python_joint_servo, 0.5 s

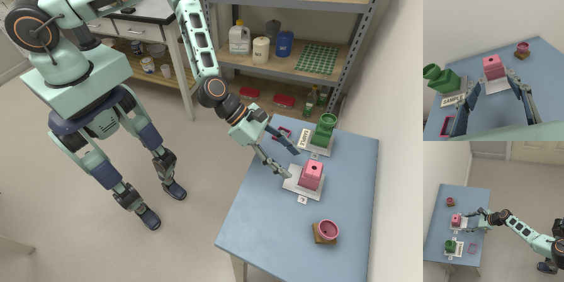R joints -64 80 -56 104 160 36 79, 682 206 65, 78 13 -61, 17 -99 0, 73. Torso joints 438. Base. Camera 776 -150 594, -46 43 -78, 77 63 -12
arm.servo_j([-1.124, 1.396, -0.978, 1.819, 2.797, 0.636, 1.384])
arm.gripper.move(0.073)
torso.move(0.438)
base.move(0.000, 0.000, 0.000)

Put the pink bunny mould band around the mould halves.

arm.servo_j([-1.520, 1.465, -1.084, 1.919, 2.736, 0.396, 1.799])
torso.move(0.437)
